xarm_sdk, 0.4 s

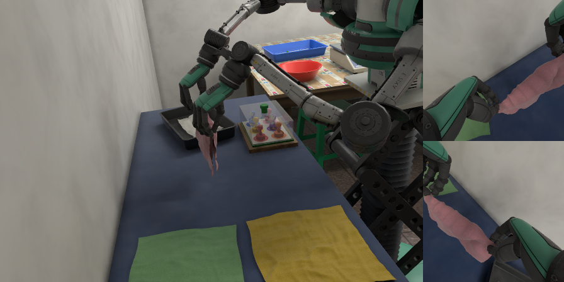R 555 -133 200, -1 6 -100, 96 28 1, 0, tips 15 40 124, 21 54 125, 4 54 125, -12 48 122, -28 50 109. L 529 61 206, 2 -3 -100, -100 -8 -2, 1, tips 15 -40 123, 21 -53 125, 4 -59 124, -12 -52 122, -28 -54 109. Base. Camera 581 946 608, -5 -90 -44, -99 11 -11
right.set_servo_cartesian([555.2, -133.3, 200.3, 179.4, -3.3, 106.6])
right.set_gripper_position(0)
right.move_thumb(15.4, 39.6, 123.6)
right.move_index(20.7, 53.8, 125.4)
right.move_middle(3.6, 53.9, 125.3)
right.move_ring(-12.1, 47.8, 121.6)
right.move_little(-27.6, 50.3, 109.4)
left.set_servo_cartesian([528.8, 61.3, 206.3, -179.1, -1.8, -85.3])
left.set_gripper_position(12)
left.move_thumb(14.9, -39.7, 122.7)
left.move_index(20.7, -53.3, 125.1)
left.move_middle(4.4, -58.8, 124.4)
left.move_ring(-12.1, -52.0, 121.6)
left.move_little(-27.9, -54.4, 109.4)
base.move(0.0, 0.0, 0.0)

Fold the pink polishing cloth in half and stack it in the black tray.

right.set_servo_cartesian([539.8, -176.3, 206.6, 179.8, -2.9, 110.4])
right.move_thumb(15.6, 45.8, 121.2)
right.move_index(20.7, 48.1, 123.1)
right.move_middle(4.0, 52.0, 124.2)
right.move_ring(-12.1, 47.7, 121.6)
right.move_little(-27.7, 50.2, 109.4)
left.set_servo_cartesian([499.4, 15.6, 215.0, -179.3, -1.7, -81.6])
left.set_gripper_position(5)
left.move_thumb(15.6, -45.1, 120.9)
left.move_index(21.0, -48.0, 123.2)
left.move_middle(4.4, -58.7, 124.4)
left.move_ring(-12.1, -51.9, 121.6)
left.move_little(-27.9, -55.0, 109.4)
base.move(0.0, 0.1, 0.0)
